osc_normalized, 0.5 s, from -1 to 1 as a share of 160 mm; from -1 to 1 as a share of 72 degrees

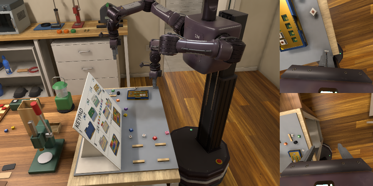R 479 -408 188, 0 0 -100, -40 -92 0, 77. L 294 -164 33, 0 0 -100, -65 -76 0, 3. Base. Camera 828 955 800, -30 -78 -56, -93 37 -3

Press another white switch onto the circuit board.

[0.000, 0.000, 0.000, 0.000, 0.000, 0.000, -0.41, 0.322, 0.140, 0.306, 0.000, -0.001, 0.086, 1.00, 0.000, 0.000, 0.000]
